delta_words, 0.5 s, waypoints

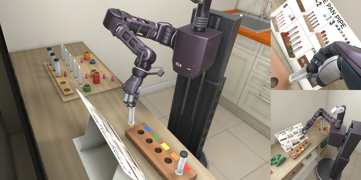R 23 566 735, 0 100 0, -59 0 -81, 20, tips 13 23 104, 20 57 105, 4 56 105, -9 36 47, -18 35 43. Base. Camera 765, 3 56 83, 100 -6 0

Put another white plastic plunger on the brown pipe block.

R right 134 down 14 near 129 ccw 1 close 15t501517494i499491498m500491497r500499501l501499501 B500500500
